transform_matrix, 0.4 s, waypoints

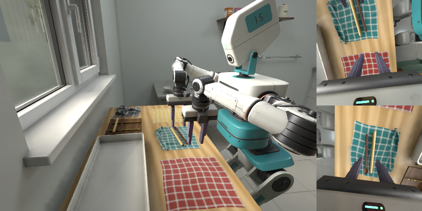R 388 -14 72, 0 0 -100, 100 6 0, 51. L 355 187 91, 0 -17 -99, -100 -2 0, 42. Base. Camera 561 803 485, -7 -94 -34, -100 8 -1
right matrix: -0.063 0.998 0.003 0.388 0.998 0.063 0.001 -0.014 0.000 0.003 -1.000 0.072; gripper: 0.051
left matrix: 0.018 -1.000 0.003 0.355 -0.985 -0.018 -0.172 0.187 0.172 0.001 -0.985 0.091; gripper: 0.042
base: 0.000 0.000 0.000

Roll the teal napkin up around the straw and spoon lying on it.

right matrix: -0.133 0.991 0.002 0.386 0.991 0.133 0.000 -0.009 0.000 0.002 -1.000 0.048; gripper: 0.059
left matrix: 0.018 -1.000 0.002 0.355 -0.985 -0.018 -0.172 0.187 0.172 0.001 -0.985 0.091
